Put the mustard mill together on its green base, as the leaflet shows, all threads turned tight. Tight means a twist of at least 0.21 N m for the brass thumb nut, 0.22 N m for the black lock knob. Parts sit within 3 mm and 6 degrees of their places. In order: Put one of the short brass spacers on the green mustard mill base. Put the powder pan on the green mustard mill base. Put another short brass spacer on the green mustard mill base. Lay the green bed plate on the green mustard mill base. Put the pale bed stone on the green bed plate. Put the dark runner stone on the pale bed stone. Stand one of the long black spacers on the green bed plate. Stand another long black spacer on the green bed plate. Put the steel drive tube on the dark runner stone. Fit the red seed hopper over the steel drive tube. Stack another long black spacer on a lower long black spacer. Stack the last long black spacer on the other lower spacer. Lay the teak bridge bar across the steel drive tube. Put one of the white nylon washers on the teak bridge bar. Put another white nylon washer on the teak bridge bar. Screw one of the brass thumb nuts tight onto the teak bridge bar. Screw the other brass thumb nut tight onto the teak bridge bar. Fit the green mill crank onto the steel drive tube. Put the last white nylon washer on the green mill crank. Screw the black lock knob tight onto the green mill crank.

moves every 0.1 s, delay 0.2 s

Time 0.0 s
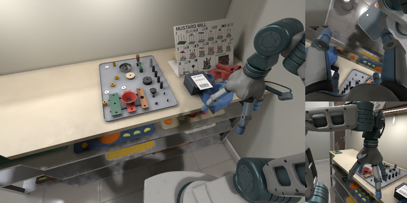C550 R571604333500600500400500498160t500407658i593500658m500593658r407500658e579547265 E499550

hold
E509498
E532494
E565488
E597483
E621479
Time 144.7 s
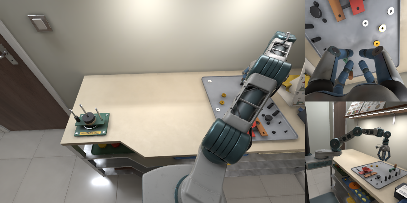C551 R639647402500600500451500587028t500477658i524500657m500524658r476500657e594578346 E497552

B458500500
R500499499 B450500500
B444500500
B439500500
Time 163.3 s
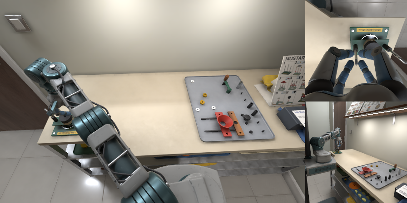C551 R400644355496600507426492567024t500478658i522500657m500522658r478500657e455597306 E497552

R500485501
R503474501i502500500
R513476503
R524487507500501500500
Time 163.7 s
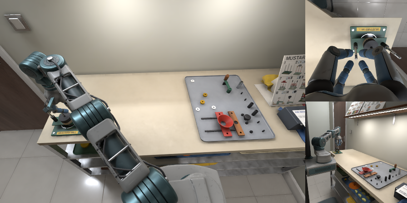C551 R401638355496600507426493567029t500476658i524500657m500524658r476500657e456591308 E497552

R537497510500502499500
R548502513500503499500
R556505516500503499500
R560505517501503499500e532505505
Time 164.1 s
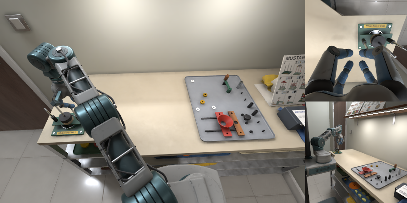C551 R413634358497600507427493568030t500476658i524500657m500525658r476500657e462584307 E497552

R562506518501504499500e533505511
R562506519500504499500e532503512
R562506518500504499500
R562506517500504499500e532504511
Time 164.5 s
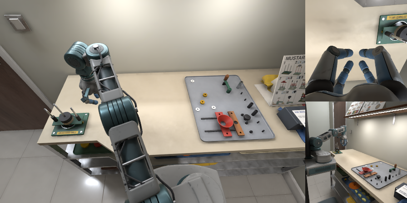C551 R439637366498600509431492572030t500475658i524500657m500525658r475500657e476587308 E497552

R562506517500504498500
R563506519500505498500
R562506518501505499500
R562505517501505499500e530509503
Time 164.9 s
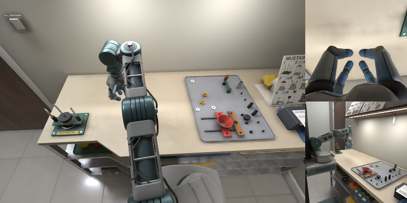C551 R465639374500599510435492575030t500475658i524500657m500525658r475500657e490589312 E497552

R562505518501505499500e530508502
R561505517501504499500e529508506
R562505518501504499500e528510509
R562508518501505499500e528511512
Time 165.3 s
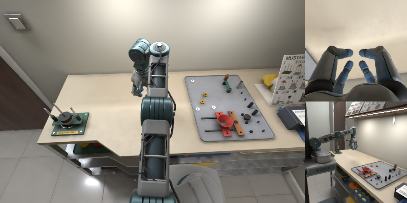C551 R492642381501599511440491580030t500475658i524500657m500525658r475500657e503593315 E497552

R561505518502505498500
R562505517502505498500
R562505517502505499500
R562505518502505499500
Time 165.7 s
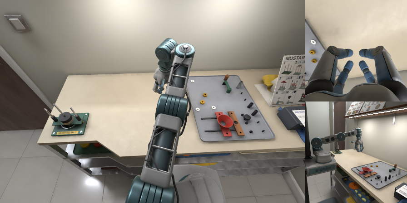C551 R519644389503599513446491583030t500475658i524500657m500525658r475500657e515596320 E497552

R562506518502505499500
R561505518502505499500
R561505517502504499500
R561505518502504499500
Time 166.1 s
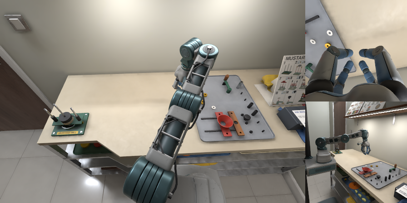C551 R546646397505599515452490587030t500475658i524500657m500525658r475500657e528599327 E497552

R561506518502505499500
R561506518502505499500
R562505518503504499500
R562505518503504499500
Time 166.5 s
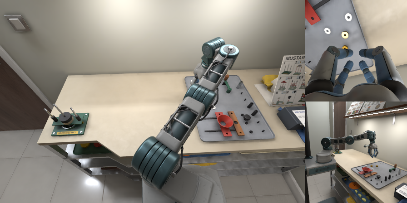C551 R572649404507598516458489590030t500475658i524500657m500525658r475500657e543602336 E497552

R561505518503504499500
R561505518502504499500
R561506518502504499500
R562505519503504499500
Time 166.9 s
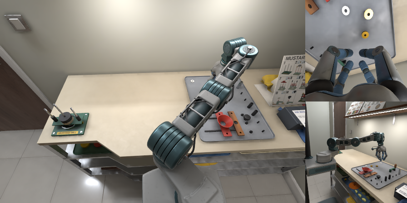C551 R599651412509598518463487592030t500475658i524500657m500525658r475500657e560605345 E497552

R561505519503504499500e538504512
R559505518503504499500
R552504517e532498509
R547503516502502499500e531490506
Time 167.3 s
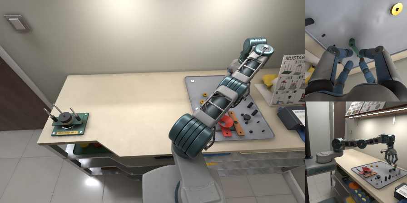C551 R625653420509598519468485594030t500475658i524500657m500525658r475500657e579606352 E497552

R534506512502502499500e524492504
R522510508e518498499
R510507506e508500499
Re501502500
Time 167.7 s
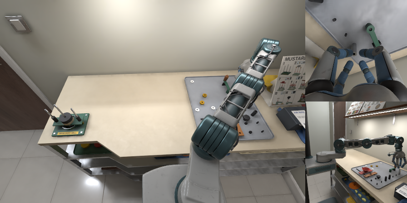C551 R643658425510597520471484594030t500475658i524500657m500525658r475500657e593605354 E497552

R499498503
R499501501500500499500
R500500501
hold
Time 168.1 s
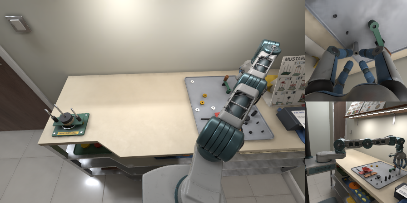C551 R645659426511597521471483594030t500475658i524500657m500525658r475500657e596604354 E497552

hold
hold
R500506500500496500500e501496499
R500511500500492500500e502495497
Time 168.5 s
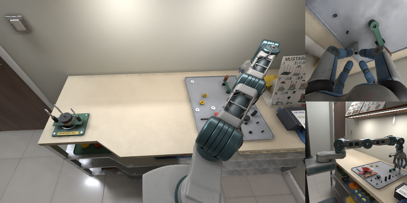C551 R645659426511597521471483594030t500475658i524500657m500525658r475500657e596605355 E497552

R501514499500494500500
R501514500
R499513500
R500511500
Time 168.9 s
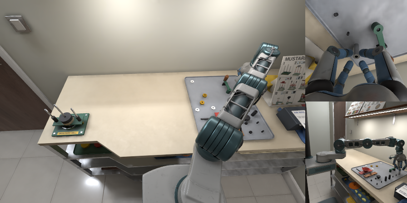C551 R645664426510597521464483592030t500475658i524500657m500525658r475500657e596604354 E497552

R500507500
hold
R500499500
Rt500505500i495500500m500495500r505500500
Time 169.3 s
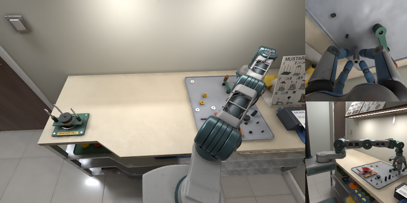C551 R645668426510597521464483592030t500475658i524500657m500525658r475500657e596606354 E497552

hold
Rt500506500i495500500m500495500r505500500
Rt500505500i495500500m500495500r505500500
Rt500502499i498500499m500497499r502500499
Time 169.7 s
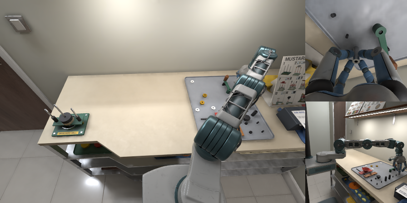C551 R645667426510597522464483592022t500480658i520500657m500521658r479500657e595606354 E497552

Rt500505497i492500496m500491496r508500496
Rt500508495i487500493m500487493r512500493
hold
Rr510500495
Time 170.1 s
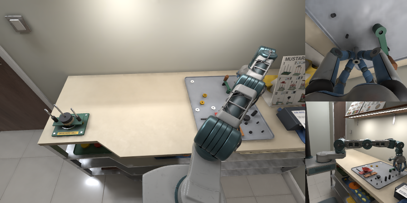C551 R645668426510597521464483592015t500483657i518500657m500517657r483500656e595606354 E497552

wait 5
R500499500
hold
hold
hold
R500488500
R500476500500499500500
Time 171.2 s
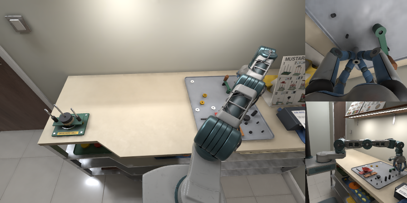C551 R645667426510597521464483592014t500484656i517500656m500517657r484500656e595606354 E497552

R497465497500497500500i487500494m500488494
R493460493499495500500i488500494m500489494
R484458485498492500500t500508496i487499493m500487493r511499494e486461492
R476461477498490500500t500509496i485499492m500485492r513499494e473455488
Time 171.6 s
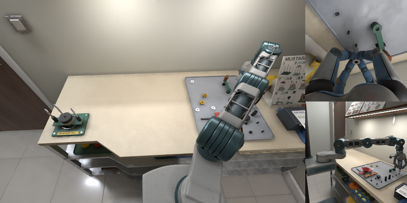C551 R645659425510597522462483591014t500484656i517500656m500517656r484500656e596601353 E497552

R469465471498489500500t500510495i483499491m500483491r515499492
R465470468497488500500i483499491
R465475465496488500500i483499491
R464478464496487501500i483499491
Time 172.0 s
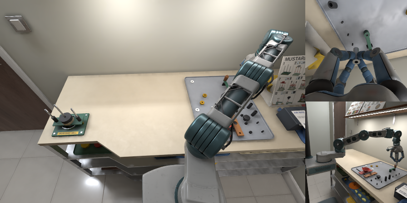C551 R636642417507598521450485585014t500484656i517500656m500516656r484500656e586584348 E497552

R462479464496486501500
R463480464497486501500
R462480464497486501500
R462480464497486501500
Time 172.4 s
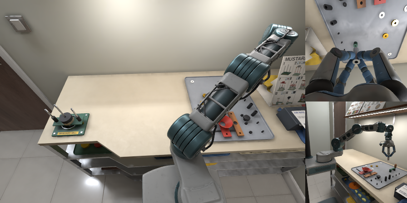C551 R620632402504598518435489575013t500484656i516500656m500516656r484500656e570572338 E497552

R463481464497487501500
R463481464497487501500
R462480464497487501500
R463481465498488501500
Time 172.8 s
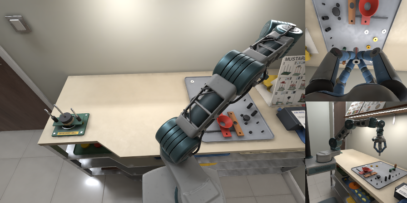C551 R604623386500599516421491560013t500484656i516500656m500516656r484500656e555562327 E497552

R467483468498490502500i483499490r514499492
R471487472498492502500i483499490r514499492
R480495480i483499490r514499492
R486502487499498501500i483499491r514499493
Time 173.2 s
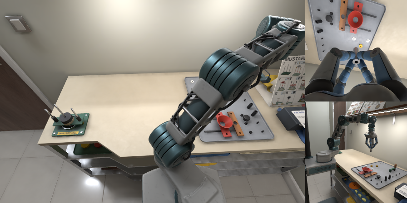C551 R589615371497599514412491546013t500484656i516500656m500516656r484500656e542554316 E497552

R494504493i483499491r514499493
Ri483499491r514499493
Ri483499490r514499492
Ri483499490r514499492
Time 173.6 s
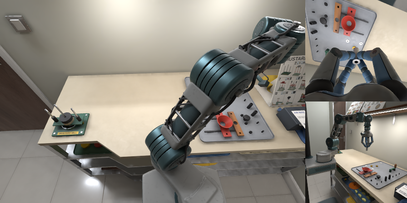C551 R583614365496599512410491542013t500484656i516500656m500516656r484500656e536552311 E497552

Ri483498490r514498492
Ri483498490r514498493
R500500500i483498490r514498493
R499500500500499500500i483498490r514498493
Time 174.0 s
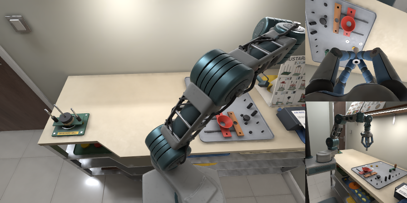C551 R583614365496599512410491542013t500484656i516500656m500516656r484500656e536552311 E497552

Ri483498491m501483491r514498493
R500500500500500500500i483498490r514498492
Ri483498490r514498492
Ri483498490r514498492
Ri483498490m501483490r514498493 B498500500
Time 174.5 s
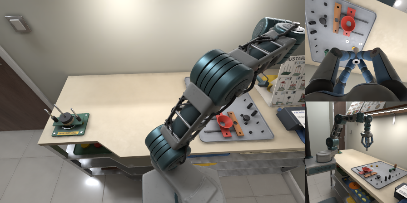C551 R582614365496599512410491542013t500484656i516500656m500516656r484500656e536552311 E497552

Ri483498490m501483490r514498493 B490500500
Ri483498490m501483490r514498493 B479500500
Ri483498490m501484491r514498493 B469500500
Ri483498490m501484491r514498493 B460500500
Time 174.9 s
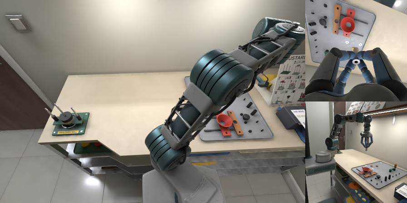C551 R583615365496599512410491542013t500484656i516500656m500516656r484500656e536552311 E497552

Ri483498490m501484491r514498493 B451500500
Ri483498490m501484491r514498493 B445500500
Ri483498490m501484491r514498493 B440500500
Ri483498490m501484491r514498493 B437500500
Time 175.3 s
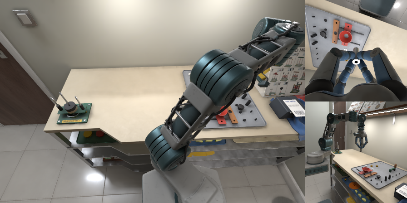C551 R583614365496599512410491542013t500484656i516500656m500516656r484500656e536552314 E497552

Ri483498490m501484491r514498493 B435500500
Ri483498490m501484491r514497493 B436500500
Ri483497490m501484491r514497493 B439500500
R500500501i483497490m501484491r514497493 B443500500
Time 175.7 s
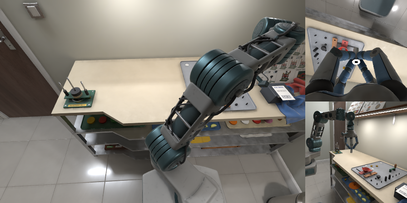C551 R583614365496599512410491542013t500484656i516500656m500516656r484500656e536552314 E497552

Ri483497490m501484491r514497493 B449500500
Ri483497490m501484491r514497493 B456500500
Ri483497490m501484491r514497493 B465500500
Ri483497490m501484491r514497493 B476500500
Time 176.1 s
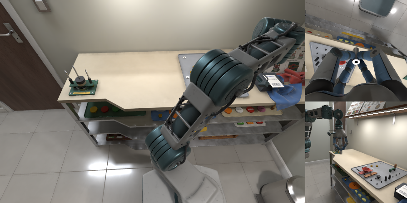C551 R583614365496599512410491542013t500484656i516500656m500516656r484500656e536552314 E497552

Ri483497490m501484491r514497493 B486500500
Ri483497490m501484491r514497493 B495500502
Ri483497490m501484491r514497493 B500500508
Ri483497490m501484491r514497493 B501500519
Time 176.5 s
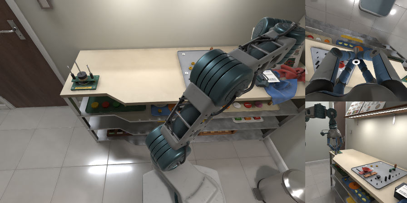C551 R583614365496599512410491542013t500484656i516500656m500516656r484500656e536552311 E497552

Ri483497490m501484491r514497493 B501500531
R499499499i483497490m501484491r514497493 B500500541
Ri483497490m501484491r514497493 B500500550
R499500500i483497490m501484491r514497493 B500500558
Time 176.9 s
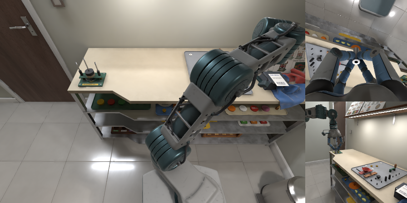C551 R583614365495599512410491542013t500484656i516500656m500516656r484500656e537552311 E497552

Ri483497490m501484491r514497493 B500500565
Ri483497490m501484491r514497493 B500500570
R500499500i483497490m501484491r514497493 B500500573
Ri483497490m501484491r514497493 B500500575
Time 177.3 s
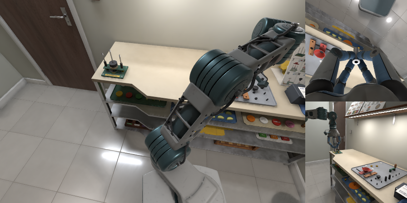C551 R582614365495599512410491542013t500484656i516500656m500516656r484500656e538552311 E497552

Ri483497490m501484491r514497493 B500500577
Ri483497490m501484491r514497493 B500500576
Ri483497490m501484491r514497493 B500500573
Ri483497490r514497493 B500500568
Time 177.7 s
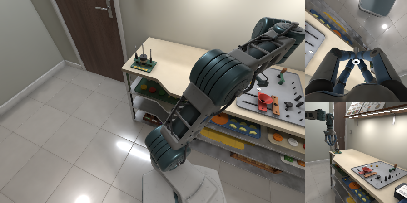C551 R582614365496599512410491542013t500484656i516500656m500516656r484500656e538552311 E497552

Ri483497490r514497493 B500500563
Ri482497490r514497493 B500500555
Ri482497490r514497493 B500500547
Ri482497490r514497493 B500500537
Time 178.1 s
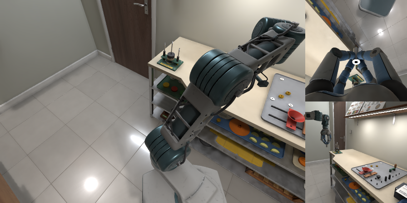C551 R582614365496599512410491542013t500484656i516500656m500516656r484500656e537552311 E497552

Ri482497490r514496493 B500500527
R501500499i482497490r514496493 B500500516
Ri482497490r514496493 B501500505
Ri482496490r514496493 B506500493
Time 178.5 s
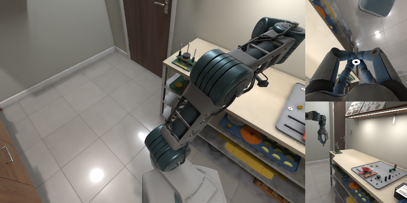C551 R582614365496599512410491542013t500484656i516500656m500516656r484500656e536552311 E497552

Ri482496490r514496493 B514500482
Ri482496490r514496493 B524499470
R501500501i482496490r514496493 B533498459
R502500501i482496490r514496493 B541498451
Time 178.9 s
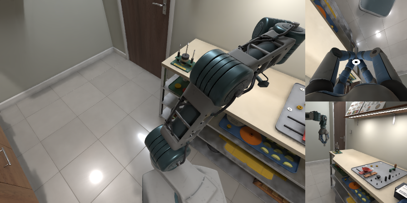C551 R582614365496599512410491542013t500484656i516500656m500516656r484500656e535552310 E497552

Ri482496490r514496493 B548497445
Ri482496490r514496493 B554497438
Ri482496490r514496493 B558496432
Ri482496490r514496493 B562496428
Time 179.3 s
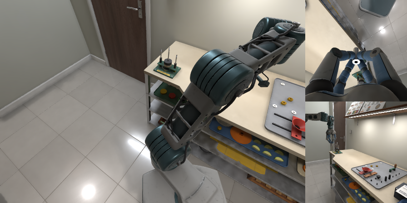C551 R583614365496599512410491542013t500484656i516500656m500516656r484500656e535552308 E497552

Ri482496490r514496493 B564495426
R501500500i482496490r514496493 B564495426
Ri482496490r514496493 B563496428
R501500499i482496490r514496493 B561496432
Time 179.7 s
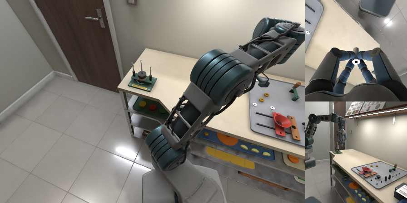C551 R583614365496599512410491542013t500484656i516500656m500516656r484500656e535552307 E497552

Rt500511495i482496490r514496493 B557496434
Ri482496490r514496493 B551497440
Ri482496490m500485492r514496493 B544497450
R499499499i482496490r514496493 B537498458
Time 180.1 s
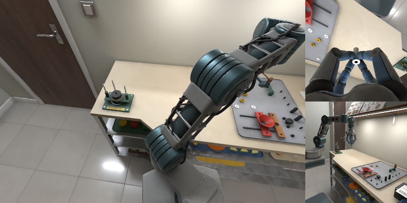C551 R583614365496599512410491542013t500484656i516500656m500516656r484500656e535552307 E497552

Ri482496490r514496493 B529498468
Ri482496490r514496493 B520499478
Ri482496490r514496493 B510499489
R499499499i482496490r514496493
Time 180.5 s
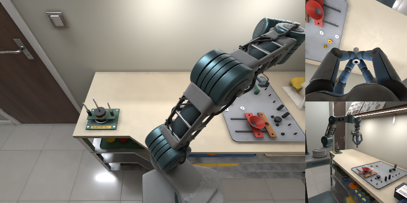C551 R583615365495599512410491542013t500484656i516500656m500516656r484500656e536552309 E497552

Ri482496490r514496493
Ri482496490r514496493
Ri482496490r514496493
Ri482496490r514496493
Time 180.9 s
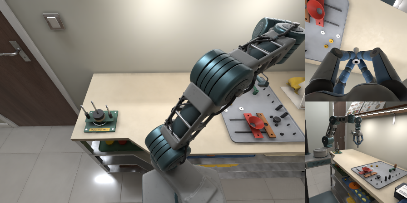C551 R583614365496599512410491542013t500484656i516500656m500516656r484500656e536552311 E497552

Ri482496490r514496493
Ri482496490r514496493
Ri482496490r514496493
Ri482496490r514496493
